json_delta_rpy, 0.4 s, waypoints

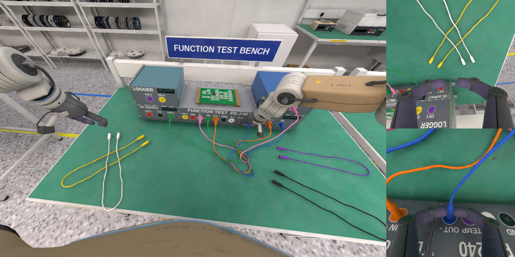R 551 -220 896, 42 0 -91, -1 100 0, 7, tips 0 -12 129, 0 11 130. L 366 373 1043, 29 -3 -96, 10 99 0, 19, tips 0 18 130, 0 -17 130. Base. Camera 94 9 1385, 64 6 -76, 10 -99 0

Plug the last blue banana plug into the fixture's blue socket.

{"right": {"position": {"x": 11.3, "y": -0.4, "z": 0.8}, "rotation": {"roll": 0.1, "pitch": -0.4, "yaw": -0.2}, "grip": 0.00, "thumb": {"thumb_x": 0.0, "thumb_y": 16.9, "thumb_z": -11.6}, "index": {"index_x": 0.0, "index_y": -26.5, "index_z": -21.4}}, "left": {"position": {"x": 0.0, "y": 0.1, "z": 0.0}, "thumb": {"thumb_x": 0.0, "thumb_y": -0.3, "thumb_z": -0.2}, "index": {"index_x": 0.0, "index_y": -0.3, "index_z": 0.1}}, "base": {"forward": 0.2, "left": -0.2, "turn_left": 0.0}}
